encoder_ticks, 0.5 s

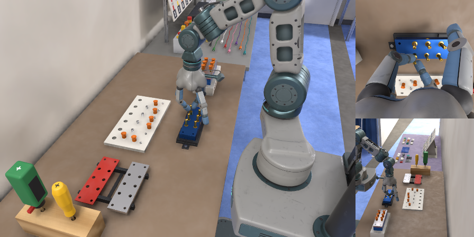R joints 80 -73 6 126 0 48 -56, 386 -202 72, 0 0 -100, 66 75 0, 3, tips 0 -11 157, 98 0 156, 0 11 157, -97 0 156. Torso joints 581. Base. Camera 164 562 654, 26 -73 -63, -94 -33 -1
2958,1221,2118,3482,2050,2593,1412,3,0,-11,157,98,0,156,0,11,157,-97,0,156,581,0,0,2048

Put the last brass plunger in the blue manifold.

2957,1223,2137,3493,2050,2564,1411,0,0,-2,152,98,0,156,0,-4,149,-97,0,156,581,0,0,2048
